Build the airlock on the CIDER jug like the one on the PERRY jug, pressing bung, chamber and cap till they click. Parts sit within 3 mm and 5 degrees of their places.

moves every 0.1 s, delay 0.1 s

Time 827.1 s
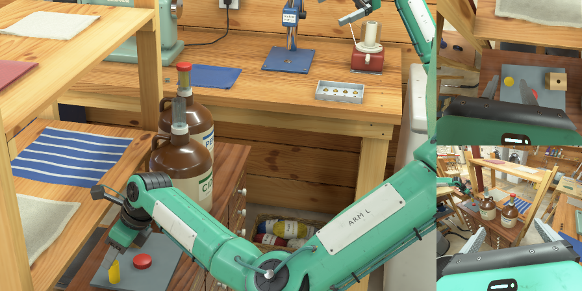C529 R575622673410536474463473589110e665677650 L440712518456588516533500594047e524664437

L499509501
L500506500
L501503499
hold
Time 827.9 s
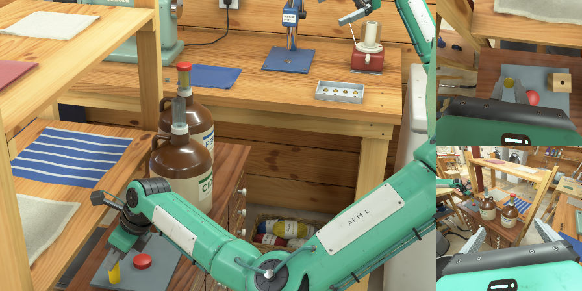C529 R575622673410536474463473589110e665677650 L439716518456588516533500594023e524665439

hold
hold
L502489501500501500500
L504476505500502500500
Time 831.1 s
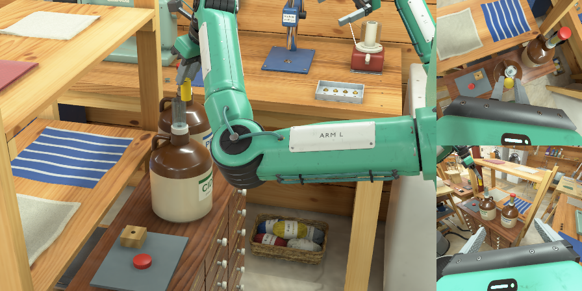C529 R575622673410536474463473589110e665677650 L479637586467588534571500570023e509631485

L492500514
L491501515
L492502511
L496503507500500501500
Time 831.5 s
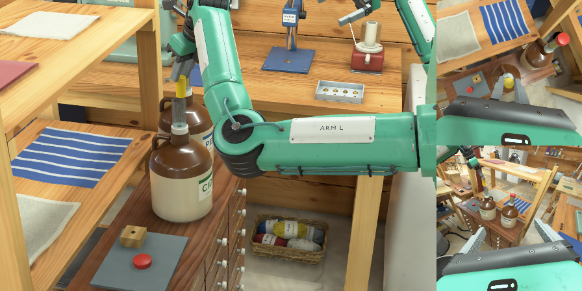C529 R575623673410536474463473589110e665677650 L475638592468589534571500570023e510628490

L499505502
L500507499
L501508498
L501509498
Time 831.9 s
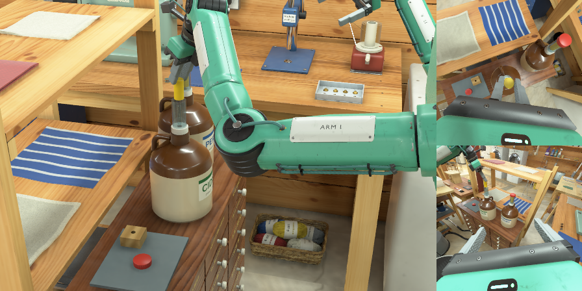C529 R575622673410536474463473589110e665677650 L474640593467588533571500570023e511629492

L501511498
L501512498
L501512499
L501512499
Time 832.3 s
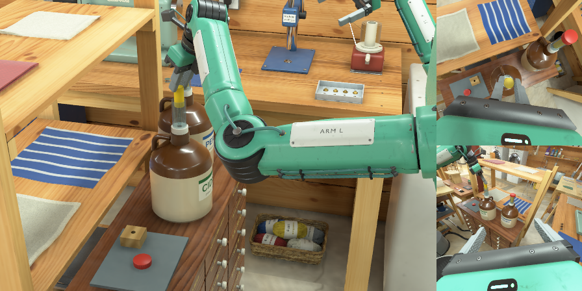C529 R575622673410536474463473589110e665677650 L474645593467588533571500570023e511632491

L501512498e503510502
L501511498
L501507499
hold
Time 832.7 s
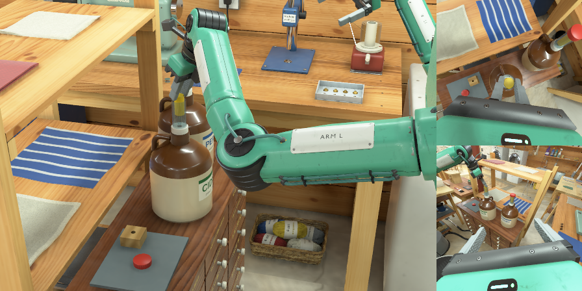C529 R575622673410536474463473589110e665677650 L474651594467588533571500570023e512635491

L501499498
hold
L501499498500500500521
hold
hold
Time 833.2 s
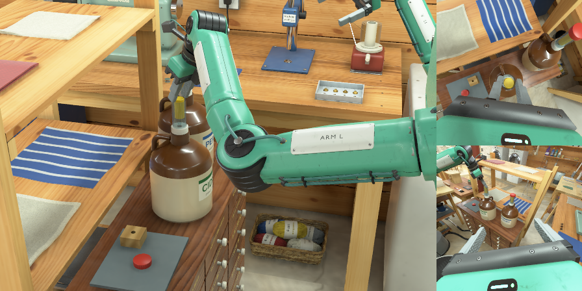C529 R575622673410536474463473589110e665677650 L474651593467588533571500570040e512636490

hold
hold
hold
L499491493
L496484484500499500503
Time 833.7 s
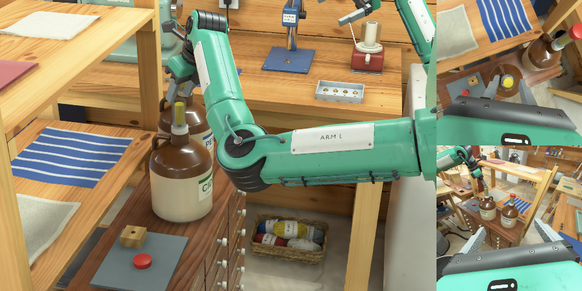C529 R575622673410536474463473589110e665677650 L474651593467588533571500570044e512636490

L491487469500497500500
L488496456500496500503
L485502447500495499500
L484506446500493499503
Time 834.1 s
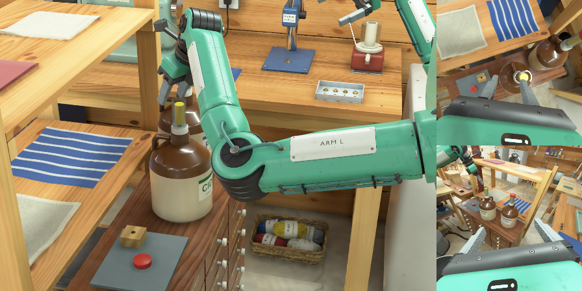C529 R575622673410536474463473589110e665677650 L470647580466588532568500573050e510635481

L485516451500493500500e501517464
L488528457500493500500
L490537462500494500500
L490541466500494500505
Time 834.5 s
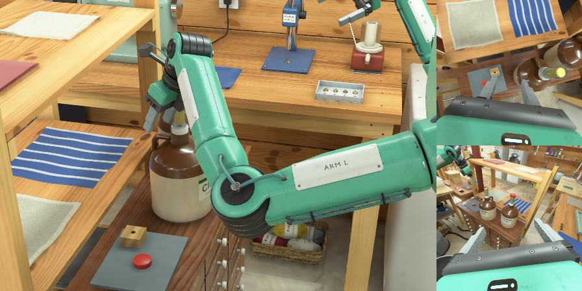C529 R575622673410536474463473589110e665677650 L463656560463588528561500579053e509642465

L492545469499495500500
L493547473500495500500
L494548476500496500500
L494549478500496500503
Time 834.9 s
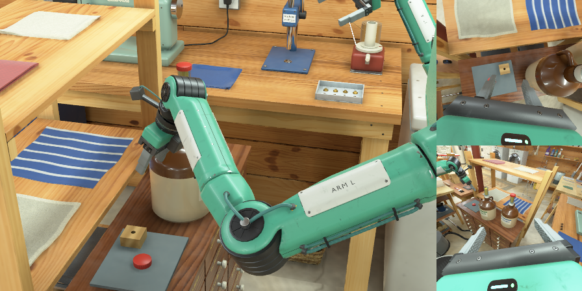C529 R575622673410536474463473589110e665677650 L459675549461589526555500584058e513652453

L495550479500496500500
L496550480500497500500
L496550480500496500500
L496550481500496500504
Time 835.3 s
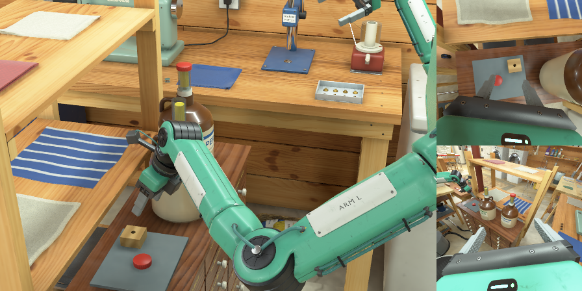C529 R575622673410536474463473589110e665677650 L457696540460589523550500586061e519660446

L496549482500496501500
L496546483500496501500
L497536486500496500500
L498524490
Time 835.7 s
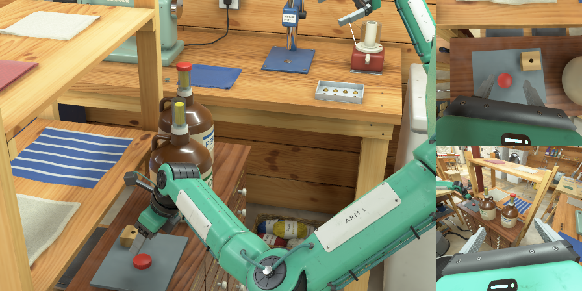C529 R575622673410536474463473589110e665677650 L455717534459589521545500589065e524667442

L500511495500499500500
hold
hold
hold
L500499499
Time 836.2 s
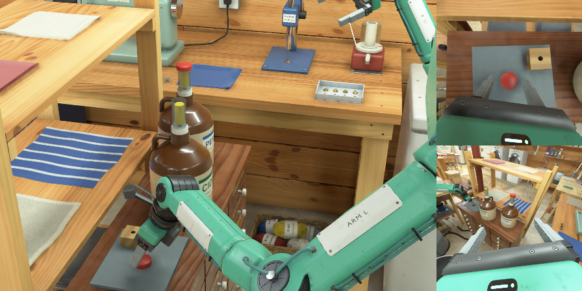C529 R575622673410536474463473589110e665677650 L454721532459589520543500590065e526670442

L500502499500500500492
L499507500
L499510500500500500489
L500509500
L500505499
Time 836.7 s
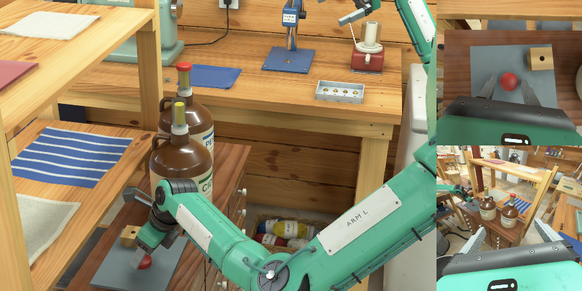C529 R575622673410536474463473589110e665677650 L454724532459589520543500590054e526670443

L501502499
hold
L501499499500500500475
hold
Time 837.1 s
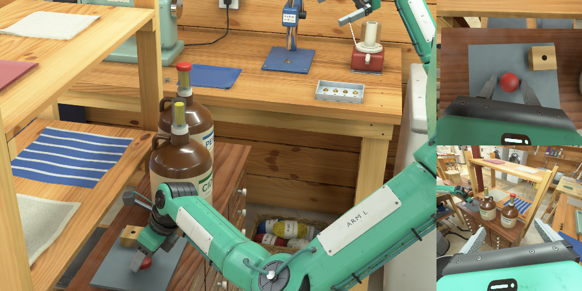C529 R575622673410536474463473589110e665677650 L454726532459589520543500590054e527671443

hold
hold
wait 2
L502488501
L503476504501502500500
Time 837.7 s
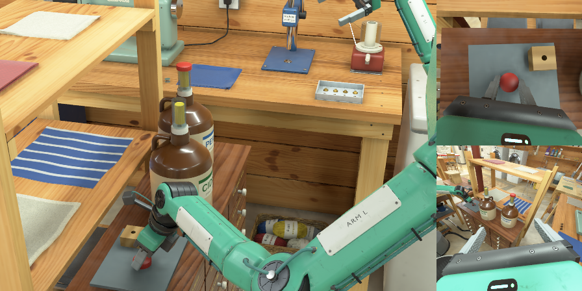C529 R575622673410536474463473589110e665677650 L454726532459589519543500590041e527671443

L504463507501503500500
L505455508500504500500
L505449509500504500500
L505447509500504500500
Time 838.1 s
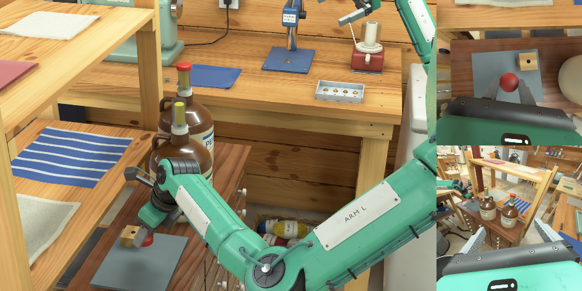C529 R575622673410536474463473589110e665677650 L455709536459589522547500588041e524667442

L506447510500504500500
L506447511500504500500
L507448513500504500500
L508448514500504500500
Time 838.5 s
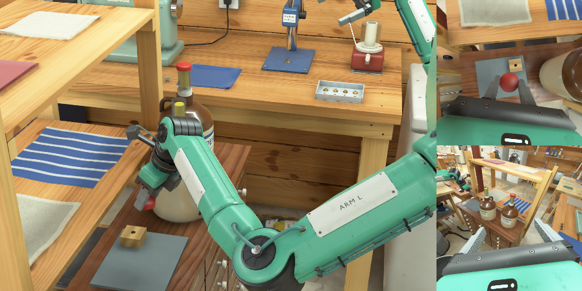C529 R575622673410536474463473589110e665677650 L458688540460589524552500585041e518659444

L509449516500505499500
L511450519500505499500
L513453523500505500500e489482524
L514456526500505500500
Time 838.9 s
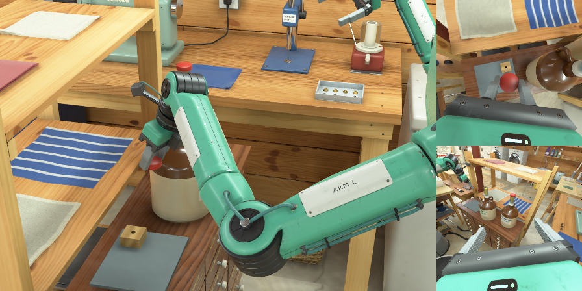C529 R575622673410536474463473589110e665677650 L462667548463589526558500581041e513650450

L517460531500506500500
L519464535501506500500
L521472540501506500500
L522479543500506500500
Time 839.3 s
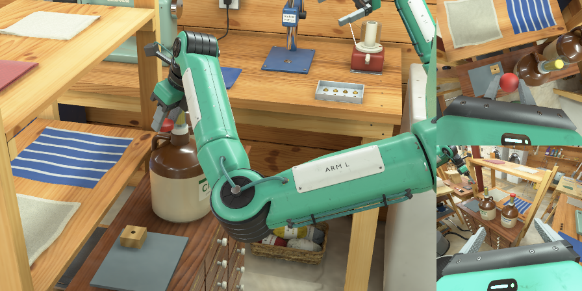C529 R575622673410536474463473589110e665677650 L469651562465589530565500576041e509642462

L523487543500505500500
L522493541500505500500
L518497532501504500500
L512498521
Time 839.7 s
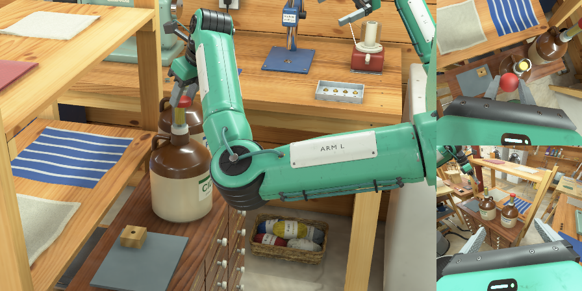C529 R575623673410536474463473589110e665677650 L478647580468589532570500571041e509637477

L507499510501501501500
hold
hold
hold
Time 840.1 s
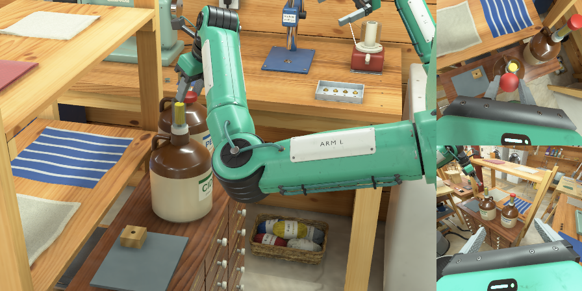C529 R575622673410536474463473589110e665677650 L480647584468589533571500570041e510636482

L497499504e502500509
L492499510
L489501516
L488502517500500500500
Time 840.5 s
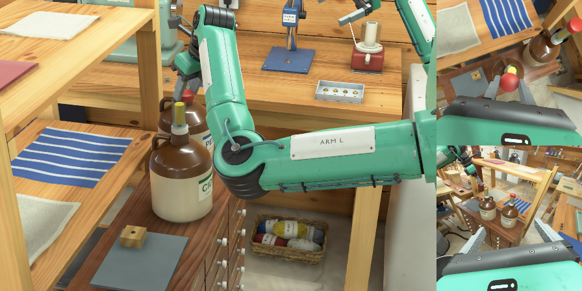C529 R575622673410536474463473589110e665677650 L478647587468589533571500570041e510636485

L491503513
L495503507500500500500
L498505502
L500506500
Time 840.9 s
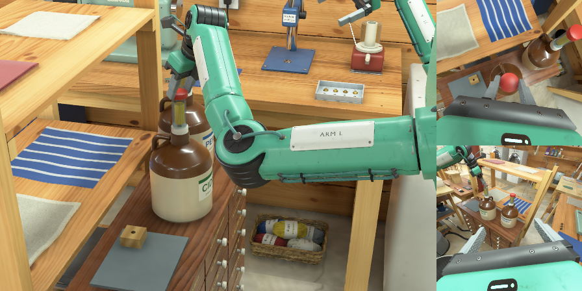C529 R575622673410536474463473589110e665677650 L474649593468589533571500570041e511634490

L501508498
L501508498
L501505498
hold
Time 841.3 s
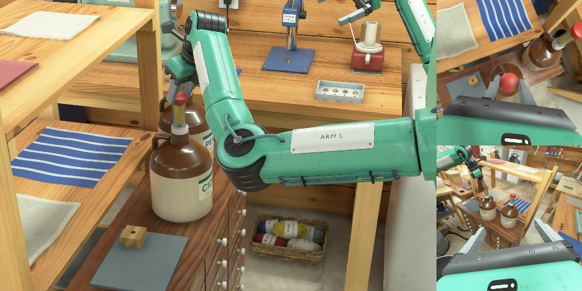C529 R575622673410536474463473589110e665677650 L474652593468589533571500570041e512635490

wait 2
L501499499
L501500499
L501505499499500500500
L501511499499500499500
L500513499498500498500
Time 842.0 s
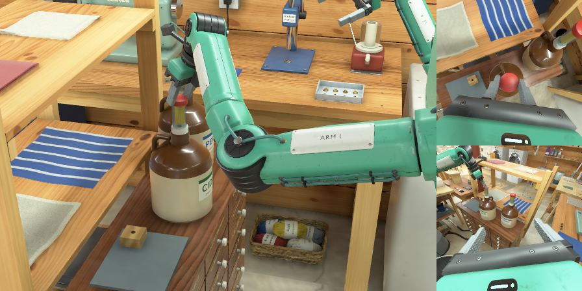C529 R575622673410536474463473589110e665677650 L474653593468589532571500570041e512636490

L500518499
L500518499498500497500
hold
hold
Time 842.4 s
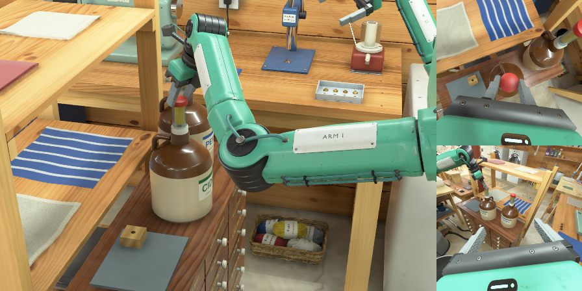C529 R575622672410536474463472589110e665677650 L474653593468589532571500570041e512636490

hold
L500512499498500499500
L500506498499500499500
L501502498500500500500
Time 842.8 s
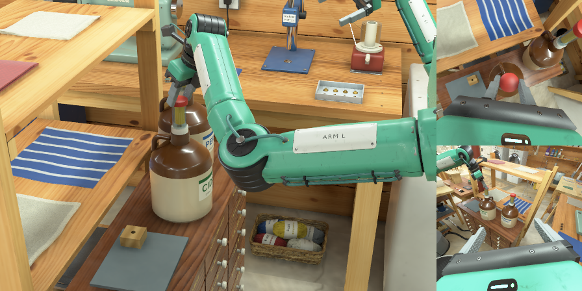C529 R575622673410536474463473589110e665677650 L474653593468589532571500570041e512636491

L501498498
L501497498
hold
hold
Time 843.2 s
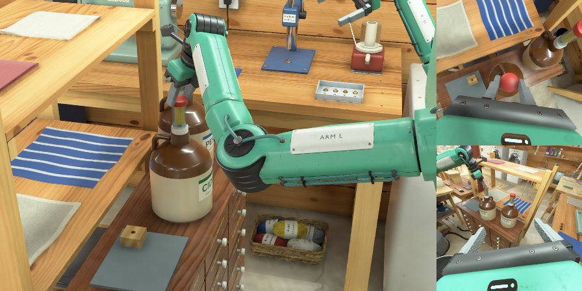C529 R575622673410536474463473589110e665677650 L474653593469589532571500570041e512636490

hold
L501499498500500500500
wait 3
L501499498500500500521
hold
hold
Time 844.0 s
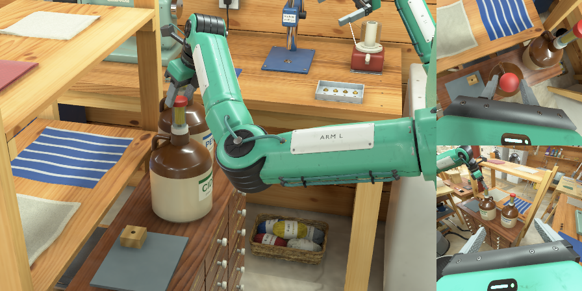C529 R575622673410536474463473589110e665677650 L474653593469589533571500570060e512636490

L501499499
hold
hold
hold
L502487497500500501500
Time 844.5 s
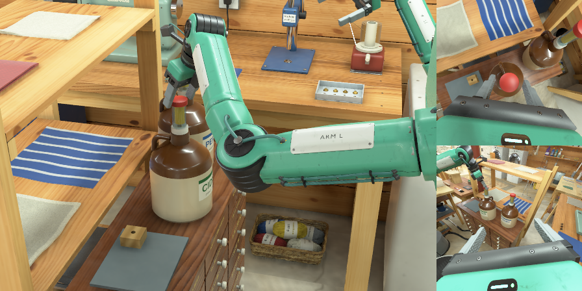C529 R575622673410536474463473589110e665677650 L474653593469589532571500570062e512636490

L505476495
L514472486
L524475476
L529478469
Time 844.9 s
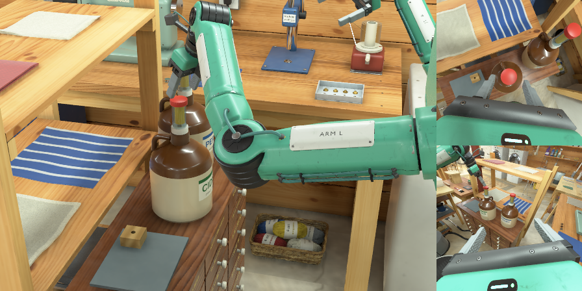C529 R575623673410536474463473589110e665677650 L478645590468589532571500570062e511633488

L530482468
L525488474
L518492481
L510496490
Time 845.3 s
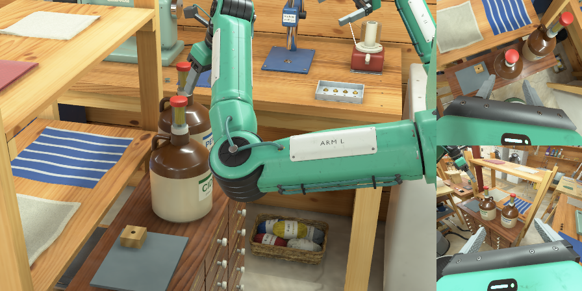C529 R575622672410536474463473589110e665677650 L489638578468589533572501570062e509633479

hold
hold
hold
hold
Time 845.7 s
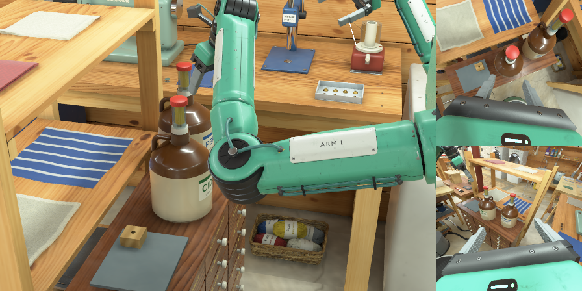C529 R575622673410536474463473589110e665677650 L490638577468589532571500570062e508634478

hold
hold
hold
hold
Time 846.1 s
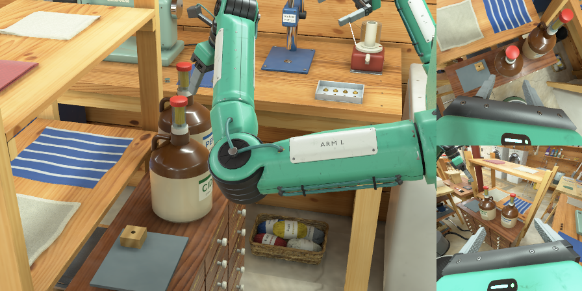C529 R575622673410536474463473589110e665677650 L490638577468589532571500570062e508634478

hold
hold
hold
hold
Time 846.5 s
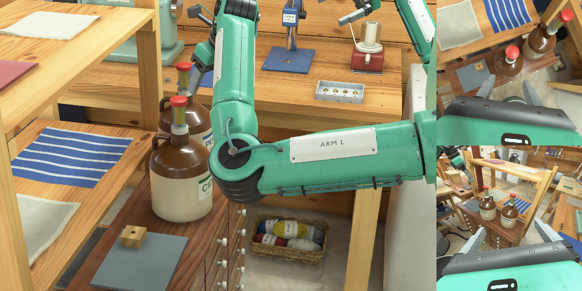C529 R575622673410536474463473589110e665677650 L490638577468589532572500570062e508634478

done
